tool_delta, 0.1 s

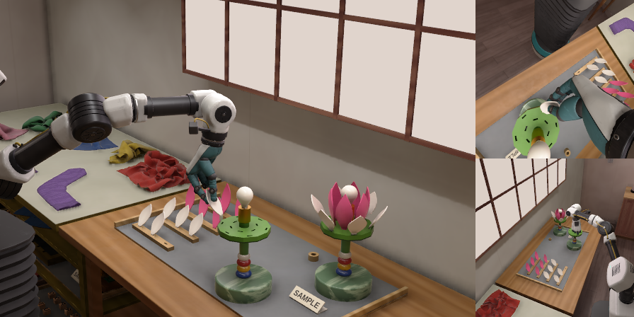R -62 663 1595, 36 87 -34, -78 48 40, 0, tips 15 39 125, 24 52 126, 7 53 126, -10 41 61, -22 40 55. Base. Camera 915, 0 33 94, 100 -1 0

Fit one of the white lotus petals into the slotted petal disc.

R501497503500498496501t500506498i499497499m500497499r500500500l500500500 B500500500
